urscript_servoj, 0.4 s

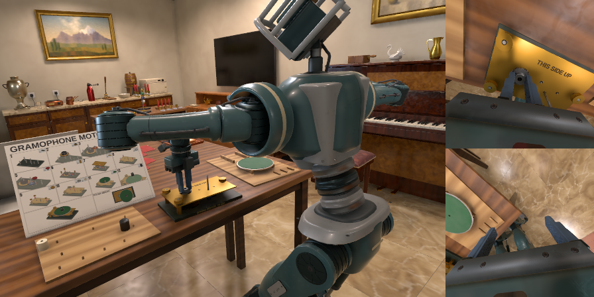R joints 117 99 -104 136 -83 102 -106, 268 -371 975, 0 0 -100, -58 -82 0, 101. L joints 96 66 -108 126 85 -78 66, 359 258 876, 0 0 -100, 9 -100 0, 21. Torso joints 361. Base. Camera -441 705 1272, 76 -59 -28, -63 -78 -6
servoj([2.0467, 1.7252, -1.8146, 2.3773, -1.4499, 1.7807, -1.8545]) # right
rq_move(20) # right
servoj([1.6766, 1.1441, -1.8802, 2.1927, 1.4810, -1.3693, 1.1447]) # left
rq_move(206) # left
set_torso([0.361])
set_base([0.000, 0.000, 0.0000])

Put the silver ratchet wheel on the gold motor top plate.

servoj([1.6611, 1.1402, -1.8862, 2.1872, 1.4657, -1.3567, 1.1463]) # left
rq_move(214) # left
set_base([0.000, 0.000, -0.0001])
